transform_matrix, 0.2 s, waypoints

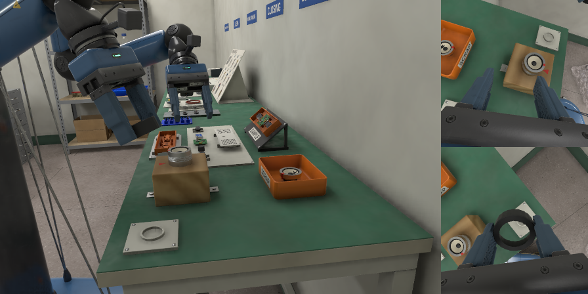R 545 -6 185, 41 10 -91, 19 -98 -2, 56. L 468 221 158, 52 -47 -72, -67 -74 0, 62. Camera 916 -328 305, -54 78 -31, 83 56 -4
right matrix: 0.890 0.193 0.412 0.545 0.167 -0.981 0.099 -0.006 0.424 -0.019 -0.906 0.185; gripper: 0.056
left matrix: 0.533 -0.669 0.518 0.468 -0.477 -0.743 -0.470 0.221 0.699 0.003 -0.715 0.158; gripper: 0.062

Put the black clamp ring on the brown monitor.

right matrix: 0.912 0.287 0.294 0.529 0.278 -0.958 0.074 0.037 0.303 0.014 -0.953 0.171; gripper: 0.042
left matrix: 0.573 -0.598 0.560 0.455 -0.428 -0.801 -0.418 0.269 0.699 -0.001 -0.715 0.169
